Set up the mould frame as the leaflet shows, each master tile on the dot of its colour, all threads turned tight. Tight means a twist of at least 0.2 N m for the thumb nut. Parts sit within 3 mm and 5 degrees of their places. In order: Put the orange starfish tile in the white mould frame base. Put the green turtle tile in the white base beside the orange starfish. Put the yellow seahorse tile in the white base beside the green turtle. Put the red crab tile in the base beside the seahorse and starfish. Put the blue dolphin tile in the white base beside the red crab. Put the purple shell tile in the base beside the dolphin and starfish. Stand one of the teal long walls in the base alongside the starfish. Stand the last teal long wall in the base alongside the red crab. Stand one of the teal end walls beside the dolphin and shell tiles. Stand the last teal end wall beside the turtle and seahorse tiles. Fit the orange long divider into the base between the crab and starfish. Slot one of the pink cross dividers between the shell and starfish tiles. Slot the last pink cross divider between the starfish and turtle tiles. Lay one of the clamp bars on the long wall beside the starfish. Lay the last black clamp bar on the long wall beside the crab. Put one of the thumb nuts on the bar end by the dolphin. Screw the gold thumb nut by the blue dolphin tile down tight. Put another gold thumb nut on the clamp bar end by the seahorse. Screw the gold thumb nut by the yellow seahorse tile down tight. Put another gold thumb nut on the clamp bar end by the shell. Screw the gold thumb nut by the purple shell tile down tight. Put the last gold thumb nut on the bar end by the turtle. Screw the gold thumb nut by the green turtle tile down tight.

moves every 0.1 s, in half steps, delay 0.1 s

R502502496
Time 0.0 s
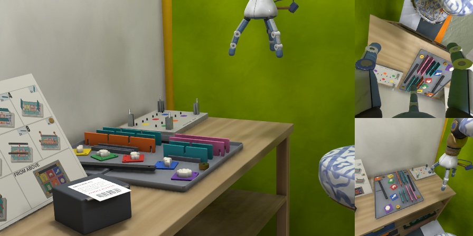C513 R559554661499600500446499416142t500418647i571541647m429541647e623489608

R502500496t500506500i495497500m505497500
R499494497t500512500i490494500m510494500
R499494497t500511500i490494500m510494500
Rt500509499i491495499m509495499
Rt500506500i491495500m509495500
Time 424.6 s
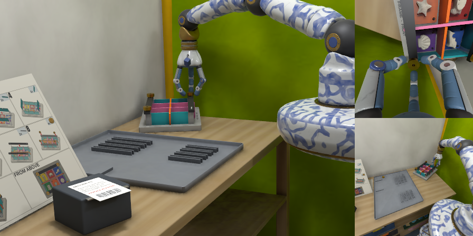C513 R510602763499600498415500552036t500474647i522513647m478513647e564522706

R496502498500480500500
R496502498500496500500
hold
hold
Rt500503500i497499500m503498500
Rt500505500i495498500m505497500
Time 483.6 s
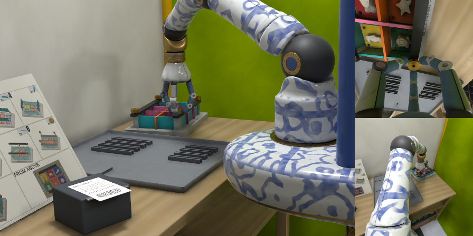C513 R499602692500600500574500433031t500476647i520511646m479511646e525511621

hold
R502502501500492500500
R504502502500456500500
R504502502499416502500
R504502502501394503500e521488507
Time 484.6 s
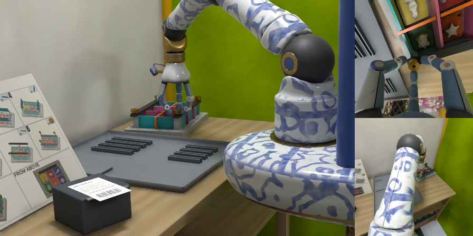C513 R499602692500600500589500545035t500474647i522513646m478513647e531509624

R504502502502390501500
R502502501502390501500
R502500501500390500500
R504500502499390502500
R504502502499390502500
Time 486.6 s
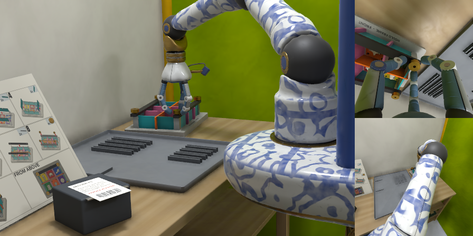C513 R499602692500600500472500404035t500474647i522513646m478513647e551514635

R502500501500434500500
R502502501500474500500
hold
hold
Rt500503500i498499500m502499500
Rt500505500i496498500m504498500
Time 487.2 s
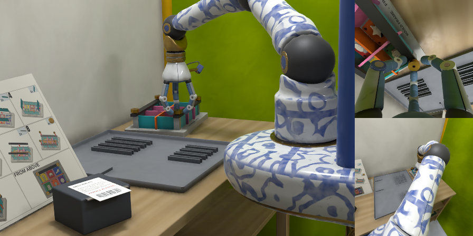C513 R499602692500600500511500401035t500474647i522513646m478513647e553515636

Rt500505500
Rt500505500i496498500m504498500
Rt500505500i496498500m502499500
R504502502t500505500i496498500m500500499
Rt500500499i496498500
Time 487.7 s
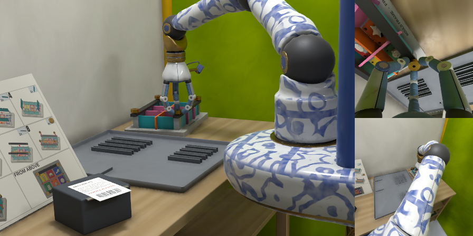C513 R499602692500600500511500401024t500481647i517510647m481511647e553515636

Rt500503498i497498498m506497498
Rt500507497i494496496m511494496
Ri494496496
R502502501500508500500m509494497
R502502501500544500500
R502502501500584500500
R502502501500604500500i492497497m508493496
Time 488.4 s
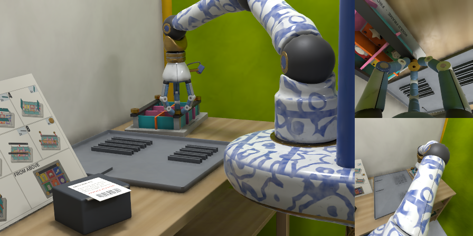C513 R499602692500600500498500400022t500482647i516509646m482511647e553514635

R502502501497610501500t500507497i490497496m509492495
R502502501497612501500t500508496i489497495m510492494e482492492
R502502501500612500500i488496495
R501502503500610500500m510492495
R501500503498610499500i487497495
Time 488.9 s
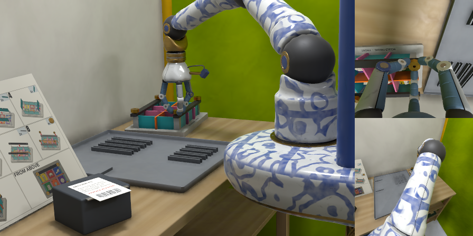C513 R499602692500600500417500445021t500483646i517508646m483511646e549512633

R501500503498608499500
R501502503500610500500
R501502503500612500500
R503500503500612500500
R503502503500610500500
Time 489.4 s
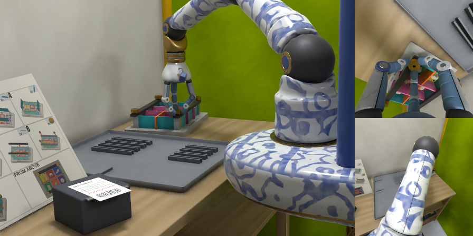C513 R499602691500600500408500539022t500482646i517508646m483511646e544510630

R503502503500610500500t500509496i487498494m509492495
R503502503500610500500
R503502503498610499500
R505502504498610499500
R505502504500610500500e481498489
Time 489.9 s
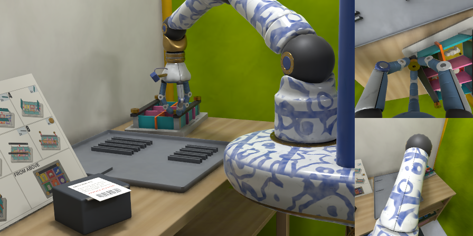C513 R499602692500600500482500598021t500482646i516508646m483510646e538509627

R505502503500610500500
R505502503500610500500
R505502503498610499500
R505502503498610499500
R505502503499610497500
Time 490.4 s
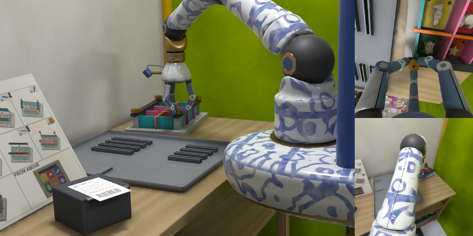C513 R499602692499600500573501568022t500482646i516508646m482510646e534509625

R504502500499610497500i488499495
R504502500498610499500
R504502500498610499500
R504502500499610497500
R504502500499602497500
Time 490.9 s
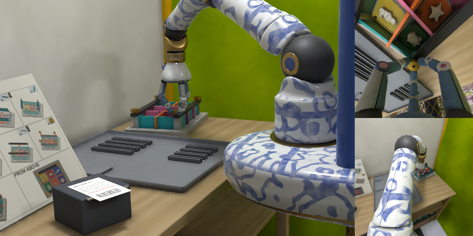C513 R499602692499600500597501477022t500482646i516509646m482510646e528510623

R503502499500566500500
R503502499500526500500
hold
hold
Rt500507497i492498497m508494496
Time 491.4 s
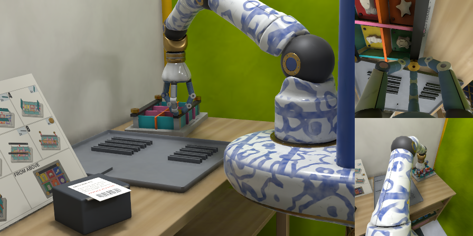C513 R499602693500600500574501433022t500482646i516509646m482510646e526511621

Rt500502499i497499499m503498499
Rt500499500i501500500m499500500
Rt500499500i501501500m499501500
Rt500498500i501502500m498501500
Rt500498500i501502500m498501500
Rt500495500i504503500m496502500
Rm498502500
hold
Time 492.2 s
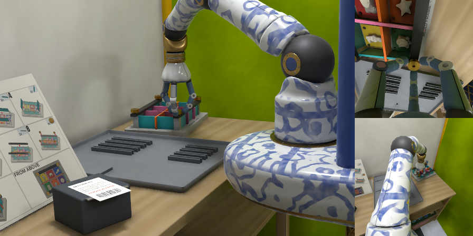C513 R499602692500600500575500433031t500477647i520512646m478512647e525511621

hold
R502502501500494500500t500499500
R502502501500456500500i501500500
R504502502500414500500
R504500502501390503500
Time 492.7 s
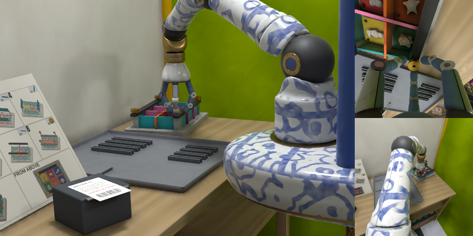C513 R499602692500600500587500450035t500474647i522513646m478513647e526511621

R502500501501386503500
R502500501501386503500e523488508
R502502501500386500500
R504502502500386500500
R502502501501386503500
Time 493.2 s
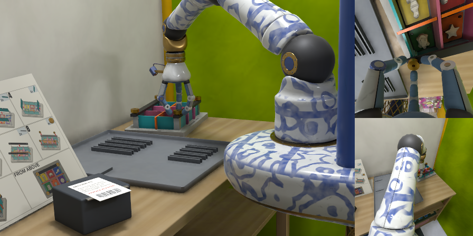C513 R499602692500600500588500548035t500474647i522513646m478513647e532509624

R502500501501386503500
R504500502499388502500
R501502503500388500500
R503502503502386501500
R504502502502386501500
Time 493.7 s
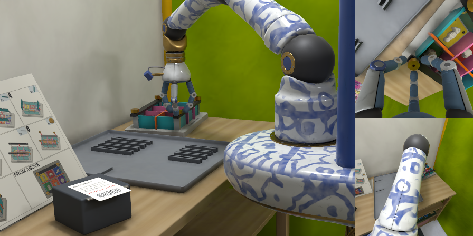C513 R499602692500600500505500600035t500474647i522513646m478513647e537509627

R502500501499386502500
R502502501500386500500
R502502501500386500500
R503502499500386500500e522504510
R504502502500386500500
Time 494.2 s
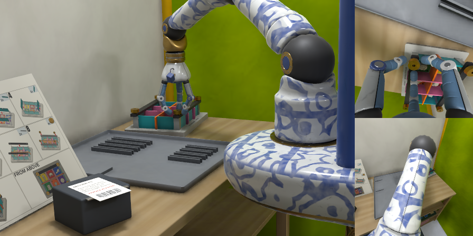C513 R499602692500600500417500556035t500474647i522513646m478513647e542509629

R504500502499388502500
R502500501499386502500
R502502501502386501500
R504502502502384501500
R504502502500386500500
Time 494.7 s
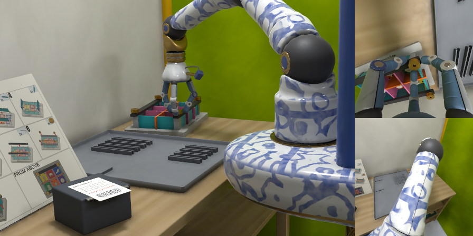C513 R499602692500600500409500458035t500474647i522513646m478513647e548511633

R504502502500388500500
R502502501502386501500
R502502501502394501500
R502502501500432500500
hold
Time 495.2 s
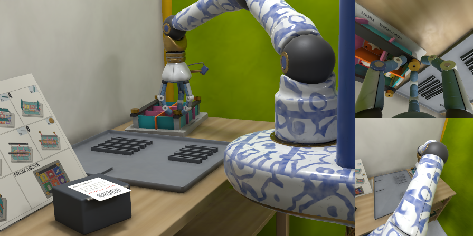C513 R499602692500600500483500401035t500474647i522513646m478513647e552514635

hold
hold
Rt500505500i497498500m504497500
hold
Rt500505500i497498500m504497500
Rt500505500i496498500m505497500
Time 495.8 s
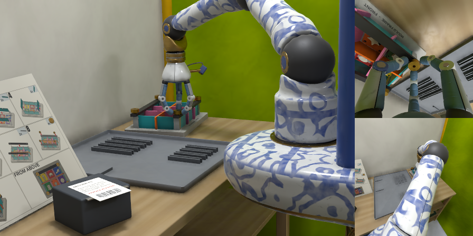C513 R499602692500600500488500401029t500478647i520511646m481511647e552514635

Rt500505500m501500500
Rt500505500i496498500
Rt500500499i496498500
Rt500504498i497498498m507496497
Rt500507496i494496496m511493495
hold
R504500502500522500500t500507497i494497497
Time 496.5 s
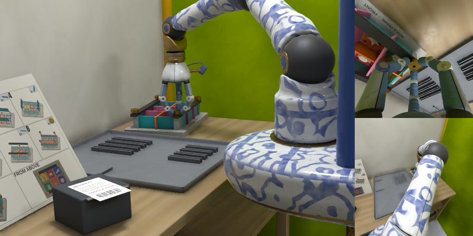C513 R499602692500600500488500401022t500482646i517509646m482510647e552514635

R504500502500562500500m509494496
R502500501500592500500e486490491
R502500501499602502500i492497497m509493496
R502500501499604502500t500507497i491497496m510492495
R502500501500604500500t500508497i489496496m511492495
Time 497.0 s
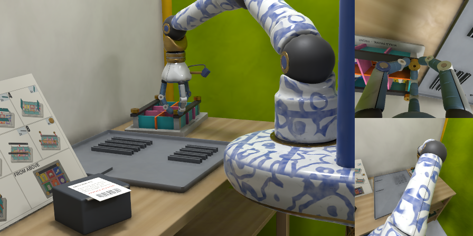C513 R499602692499600500429500429022t500482646i518509646m483511647e550513634

R502500501498604499500t500509496i488496495
R502500501498604499500
R502502501500606500500m510491494
R501502503500606500500
R501500503500606500500
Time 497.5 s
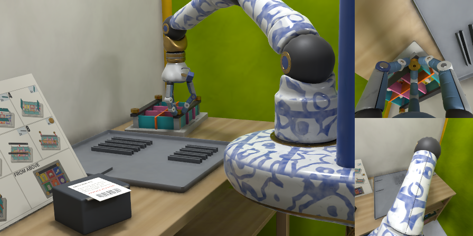C513 R499602692500600500401500515022t500482646i518509646m484510647e546510631

R501500503500604500500
R501500503500606500500
R501502503499606502500
R501502503499606502500t500509496i487498495m510493495
R501500503500604500500
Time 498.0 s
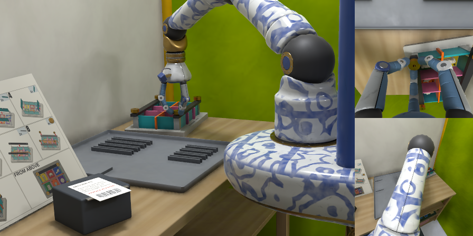C513 R499602692499600500454500589022t500482646i518508646m484509646e540509629

R503500503498584499500
R503502503500544500500
Rt500510496i487499495m509491495
hold
hold
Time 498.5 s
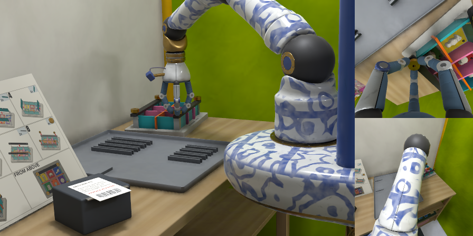C513 R499602692500600500500500600021t500482646i517508646m484510647e537509627

R503500503500518500500t500513495i483498493m513489493
R503500503500538500500t500513494i483497492m514489492
R503502503500546500500e494498495
R503502503500548500500t500513494i483497492m514488492
R503502503500546500500
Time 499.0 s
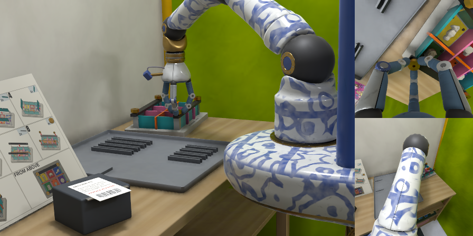C513 R499602692500600500525500597021t500482647i517508646m483510647e536509627

R503502503500546500500
R504502502500548500500
R504502502500548500500
R503502503500548500500
R503502503500548500500
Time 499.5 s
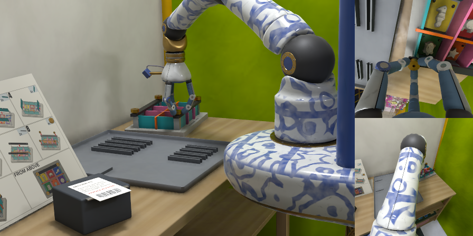C513 R499602692500600500563500578020t500482647i516509645m484510647e534509626

R504502502500548500500
R504502502498548499500m512486491
R504502502498548499500
R504502502500546500500i484497493m511484492
R504502502500548500500
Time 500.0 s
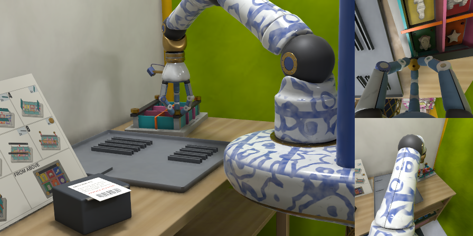C513 R499602692500600500589500545020t500482647i516508645m485511646e532509625

R504502502500548500500
R503502503500548500500
R504502502500544500500i483499493m511483491
R503502499500530500500
R503502499i484502494m511480491
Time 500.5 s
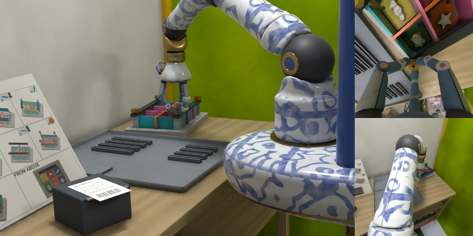C513 R499602693500600500600500506020t500482647i516505645m484512647e530510623

hold
Ri483503494
R504502502498504499500t501514493i481503492m514483489
R504502500498520499500i480502491m517486489
R504502500500538500500
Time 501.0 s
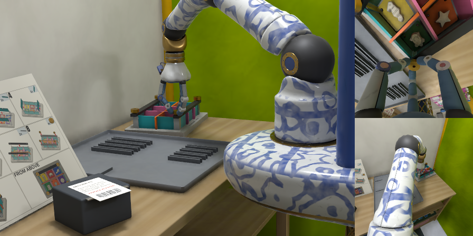C513 R499602692500600500600500502020t500483646i517506645m481507647e529510623

R504502500500548500500
R506502501500550500500i478501491m517492491
R506500501500550500500i479498491m517496492
R508500502498550499500i479497490m516501494
R509502500498550499500i479497490m517502494
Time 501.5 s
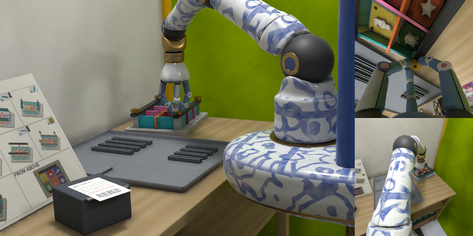C513 R498602692499600500592501462019t500485645i518509646m482499645e527510622

R509502500498548499500
R510502498500530500500t501510495m519499492
hold
Rt501509496i476501490m519497491
R510502498499502497500
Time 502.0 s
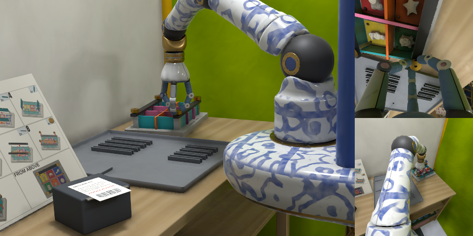C513 R498602693499600501580501439018t500486645i519505646m483504646e526511621

hold
Rt501508496i475502490m520498492
Rt501506497i482498492m515498494
Rt500502499i494500498m505499498
Rt500499500i500501500m499500500
Ri501502500m499501500
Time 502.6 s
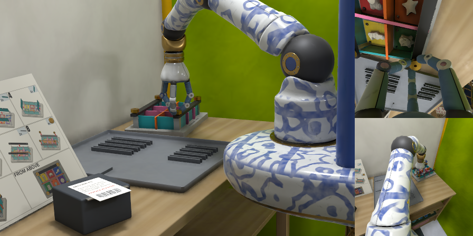C513 R498602692500600500579500439020t500484646i520504646m482503646e526511621

Rt500499499i501503500m499502500
Rt500499499i501502500m499502500
Rt500495499i504504500m496505500
Rt500488500i507508500m492509500
Rt500487501i505507501
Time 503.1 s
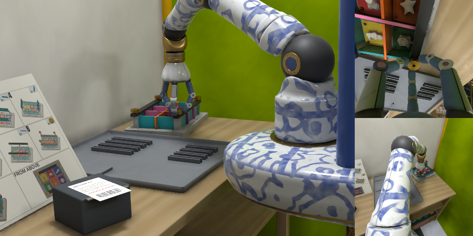C513 R499602692500600500579500439030t500478645i523508646m479507646e526511621

Rt500493501i502505501m496506501
R502500501
R502486501t500501500i499502500
R504466502m500501500
R509440500
